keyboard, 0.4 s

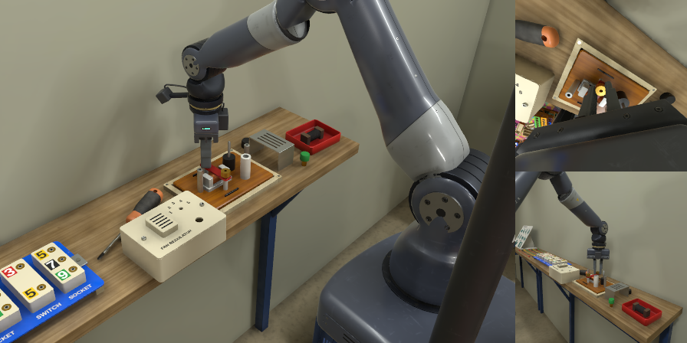R -81 655 981, -1 100 0, -10 0 100, 18. Base. Camera 720, 2 57 82, 100 -4 0

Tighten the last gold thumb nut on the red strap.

> e6 x18
